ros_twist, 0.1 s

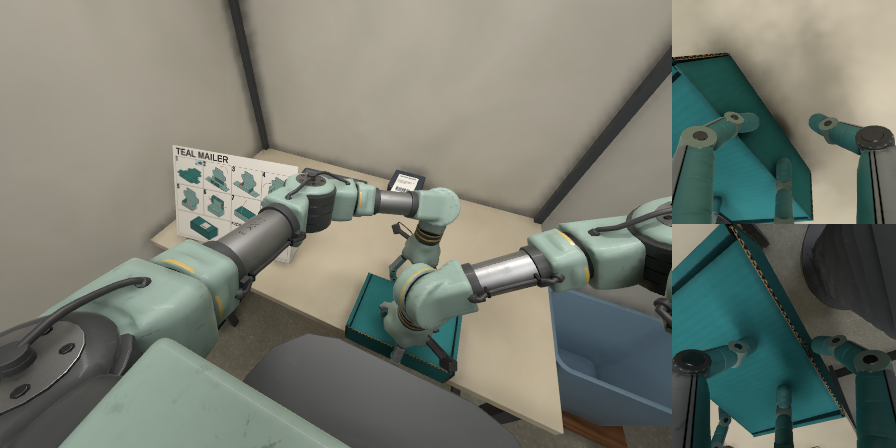R 348 -8 89, 11 1 -99, -50 87 -5, 64, tips 0 -40 147, 35 20 147, -35 20 146. L 513 5 70, -17 0 -98, 98 -1 -17, 60, tips 0 38 146, 33 -19 147, -33 -19 147. Base. Camera 99 33 676, 62 29 -73, 42 -91 0

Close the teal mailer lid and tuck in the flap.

right_twist: {linear: {x: -0.002, y: 0.000, z: 0.074}, angular: {x: 0.00, y: 0.00, z: 0.00}}
right_gripper: {position: 0.064}
right_thumb: {thumb_x: 0.000, thumb_y: 0.000, thumb_z: 0.000}
right_index: {index_x: 0.000, index_y: 0.000, index_z: 0.000}
right_middle: {middle_x: 0.000, middle_y: 0.000, middle_z: 0.000}
left_twist: {linear: {x: 0.000, y: 0.000, z: 0.000}, angular: {x: 0.00, y: 0.00, z: 0.00}}
left_gripper: {position: 0.060}
left_thumb: {thumb_x: 0.000, thumb_y: 0.000, thumb_z: 0.000}
left_index: {index_x: 0.000, index_y: 0.000, index_z: 0.000}
left_middle: {middle_x: 0.000, middle_y: 0.000, middle_z: 0.000}
cmd_vel: {linear: {x: 0.000, y: 0.000}, angular: {z: 0.00}}
